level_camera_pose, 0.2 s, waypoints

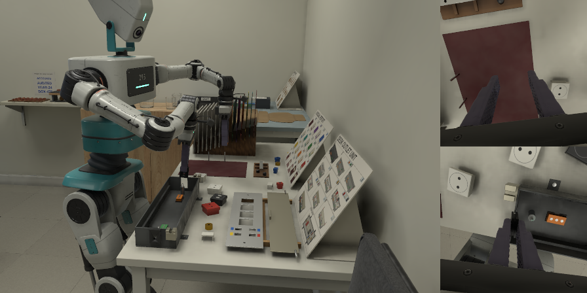R -134 475 1436, -9 99 12, -8 11 -99, 11. L 27 429 1674, 0 100 0, -10 0 -100, 50. Base. Camera 579, 0 26 97, 100 -1 0
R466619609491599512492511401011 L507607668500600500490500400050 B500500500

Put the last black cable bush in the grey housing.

R467619610491599513492512401000 L507607669
